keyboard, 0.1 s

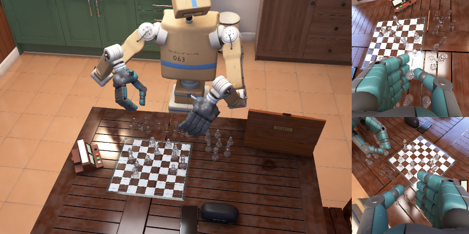R -219 1149 1417, 37 79 -49, -80 1 -60, 33, tips 0 -31 181, 43 28 184, 14 28 184, -14 28 184, -43 28 184. L 40 1229 1320, -57 80 -20, -2 22 97, 8, tips 0 21 180, 43 -13 183, 14 -13 183, -14 -13 183, -43 -13 183. Camera 1353, -1 66 75, 100 2 0

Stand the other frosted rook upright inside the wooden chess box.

R> x1 L> d17 r9 w6 k1 q4 j1 x8
